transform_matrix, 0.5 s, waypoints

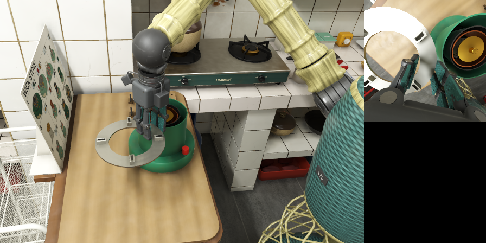R 690 -108 211, 0 1 -100, -82 -57 0, 37. Camera 756 587 800, -16 -76 -63, -98 16 6
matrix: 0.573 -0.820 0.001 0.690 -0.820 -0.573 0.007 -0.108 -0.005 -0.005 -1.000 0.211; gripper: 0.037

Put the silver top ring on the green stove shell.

matrix: 0.572 -0.820 -0.002 0.615 -0.820 -0.572 0.005 -0.222 -0.006 -0.001 -1.000 0.231; gripper: 0.000
